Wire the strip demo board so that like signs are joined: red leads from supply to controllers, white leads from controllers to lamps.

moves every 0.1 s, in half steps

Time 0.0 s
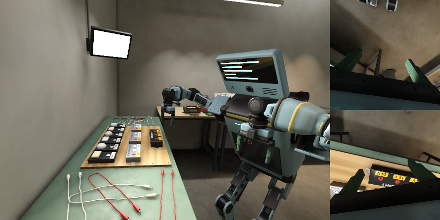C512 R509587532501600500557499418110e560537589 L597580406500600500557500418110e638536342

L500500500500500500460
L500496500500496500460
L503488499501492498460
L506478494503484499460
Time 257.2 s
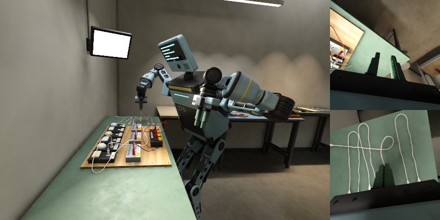C512 R447584630495593537599500513002e485487660 L540553415483598489554500416027e621528416

R497546537
R495548536
R493548534
R495548534
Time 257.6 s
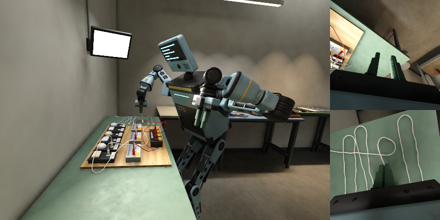C512 R446593637495593537599500513002e483491662 L540553415483598489554500416027e621528416

R495548534
R496550532
R496550532
R495544528
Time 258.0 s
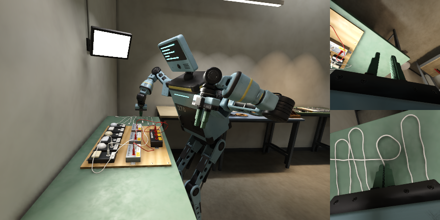C512 R445604644495593537599500513002e480496663 L540553415483598489554500416027e621528416

R497538524
R499526516
R499516510
hold
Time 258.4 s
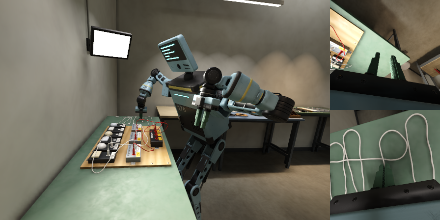C512 R445612649495593537599500513002e479500664 L540553415483598489554500416027e621528416

R499502502
hold
hold
hold
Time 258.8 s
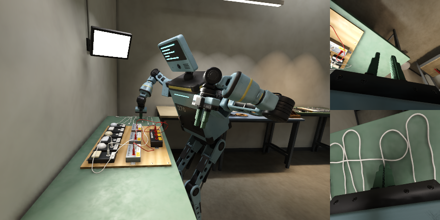C512 R444612649495593537599500513002e479500664 L540553415483598489554500416027e621528416

hold
R500500500500500500525
hold
hold
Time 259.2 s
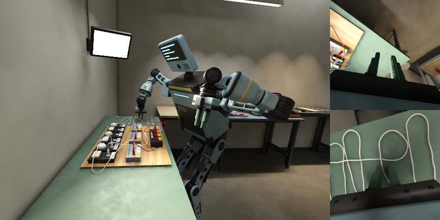C512 R444612649495593537599500513024e479500664 L540553415483598489554500416027e621528416

hold
hold
hold
hold
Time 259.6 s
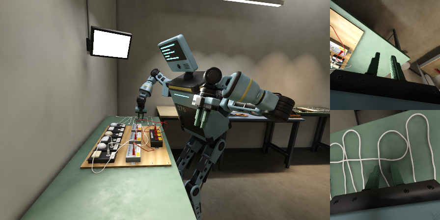C512 R444612649495593537599500513027e479500664 L540553415483598489554500416027e621528416

R500490500502506501500
R503478499502512501500
R503464499503520499500
R503454499504530499500
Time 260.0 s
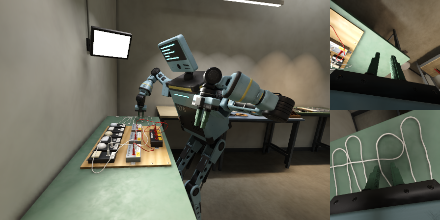C512 R445608649498592539600500505027e480498664 L540553415483598489554500416027e621528416

R504450501506542500500
R506452500509552499500
R507460498509556499500
R509470497508556496500
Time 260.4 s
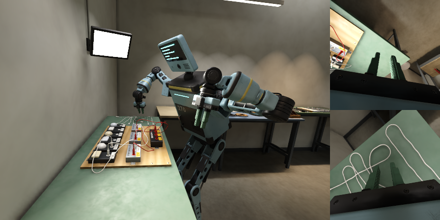C512 R446597648515589542594501465027e480495662 L540553415483598489554500416027e621528416

R510478495508556496500
R509482492508556496500
R509486492508556494500
R509488492506556494500
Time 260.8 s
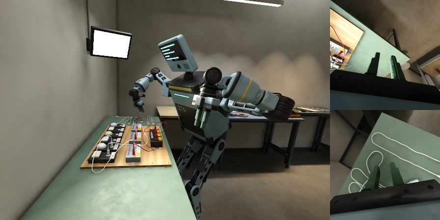C512 R448593647536586537571500430027e478497662 L540553415483598489554500416027e621528416

R509490492504556493500
R507492490504554493500
R508496488505554491500
R506496487503556490500
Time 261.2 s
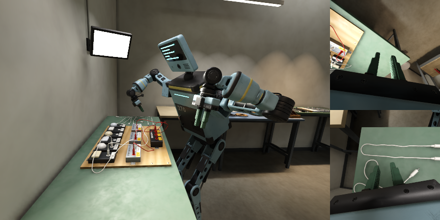C512 R450591645553582521536500407027e476501663 L540553415483598489554500416027e621528416

R506498487502556492500
R506498487501554492500
R504498487501556490500
R503500484499556491500
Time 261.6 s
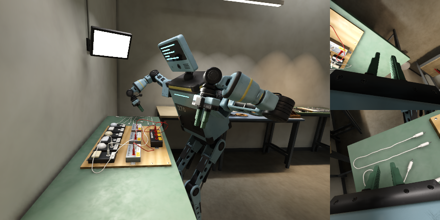C512 R450591642562579501500500400027e476503664 L540553415483598489554500416027e621528416

R503502484499554491500
R502502486499556491500
R500502485496556492500
R499504485496554492500
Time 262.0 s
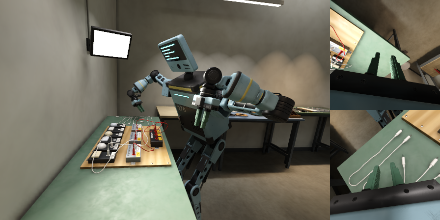C512 R451591638560574470455500411027e477503665 L540553415483598489554500416027e621528416

R498504487494556492500
R498504487494556494500e524502516
R495506488494556494500e538512527
R495510488493554496500e543520530
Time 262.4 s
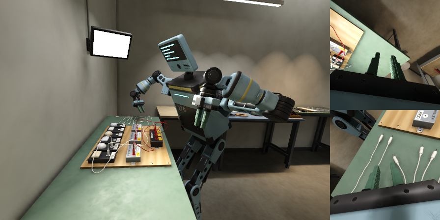C512 R450593636546569444423500437027e483504668 L540553415483598489554500416027e621528416

R495512490493552496500e541518528
R494512492493546496500e539514523
R494512494494538498500e532510517
R496514494496530499500e524510512
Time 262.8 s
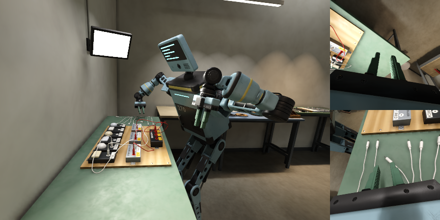C512 R449595634527565429407500464027e491508673 L540553415483598489554500416027e621528416

R497514497496518499500
R500516500498508499500
R500512500
hold
